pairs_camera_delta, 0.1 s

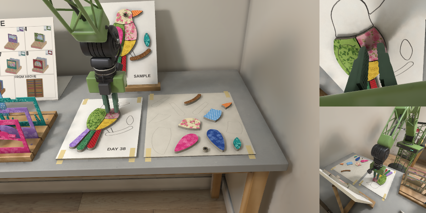R -155 18 857, 4 83 56, 100 0 -7, 17. Camera 503, -4 -83 -56

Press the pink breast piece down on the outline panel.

position x=+0 y=+0 z=+0 grip=-17
